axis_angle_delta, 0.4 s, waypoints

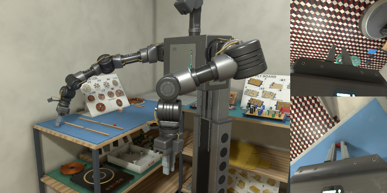R 720 -480 861, 37 0 -93, -1 -100 0, 15. L 499 400 914, 0 0 -100, -94 -35 0, 20. Base. Camera 924 983 1312, -49 -85 -20, -87 50 -1

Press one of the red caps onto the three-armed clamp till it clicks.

right position: -5.8 -0.4 5.5; rotation: 0.07 0.43 -0.90 9.1; gripper: 0.7
left position: 0.0 0.0 0.0
base: 0.0 0.0 0.0
